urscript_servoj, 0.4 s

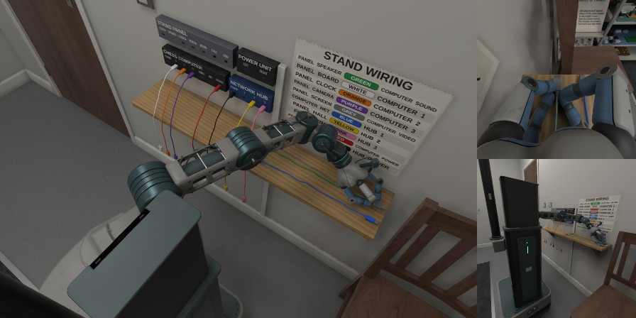R joints 104 10 82 26 55 29 154, -454 -609 798, -79 0 -62, 44 70 -56, 13, tips 0 -14 157, 21 0 125, 0 18 157, -18 0 158. Torso joints 491. Base. Camera -399 66 1693, 35 -50 -80, -82 -58 0
servoj([1.8179, 0.1748, 1.4265, 0.4621, 0.9620, 0.5038, 2.6941])
rq_move(235)
set_thumb([0.000, -0.014, 0.157])
set_index([0.021, 0.000, 0.125])
set_middle([0.000, 0.018, 0.157])
set_ring([-0.018, 0.000, 0.158])
set_torso([0.491])
set_base([0.000, 0.000, 0.0000])

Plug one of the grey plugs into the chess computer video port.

servoj([1.8190, 0.1735, 1.4284, 0.4610, 0.9615, 0.5032, 2.6953])
rq_move(244)
set_middle([0.000, 0.012, 0.157])
set_ring([-0.012, 0.000, 0.158])
set_base([0.000, 0.000, -0.0004])
